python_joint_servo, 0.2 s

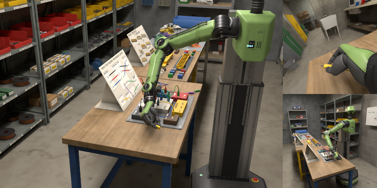R joints -37 64 83 14 127, 381 -473 871, 46 62 -63, 75 -65 -9, 1, tips 15 35 124, 16 58 125, 7 44 63, -10 42 56. Torso joints 779. Base. Camera 1842 -364 1676, -91 -12 -40, -13 99 1
arm.servo_j([-0.651, 1.109, 1.446, 0.239, 2.225])
arm.gripper.move(0.001)
arm.move_thumb(0.015, 0.035, 0.124)
arm.move_index(0.016, 0.058, 0.125)
arm.move_middle(0.007, 0.044, 0.063)
arm.move_ring(-0.010, 0.042, 0.056)
torso.move(0.779)
base.move(0.000, 0.000, 0.000)

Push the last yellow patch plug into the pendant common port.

arm.servo_j([-0.660, 1.128, 1.420, 0.308, 2.255])
arm.gripper.move(0.000)
arm.move_thumb(0.016, 0.045, 0.121)
arm.move_index(0.017, 0.049, 0.122)
arm.move_ring(-0.010, 0.042, 0.057)
